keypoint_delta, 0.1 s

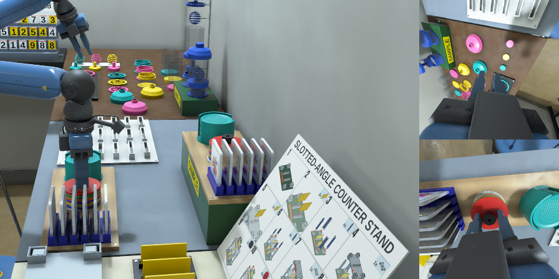R -271 563 1145, 0 100 0, -29 0 96, 37. L -404 419 1828, 33 92 20, -92 36 -12, 22. Base. Camera 630, 2 37 93, 100 -5 0

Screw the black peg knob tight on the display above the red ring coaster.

R500500500524501514477501486 B500500500
